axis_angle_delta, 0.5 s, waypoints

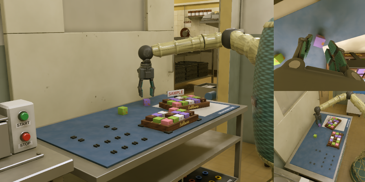R 638 -646 80, 0 0 -100, -93 -36 0, 51. Camera 444 1023 427, 14 -97 -19, -99 -14 -2

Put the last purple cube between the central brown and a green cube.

position: -0.1 -0.3 -0.3; rotation: 0.48 -0.03 -0.88 0.3
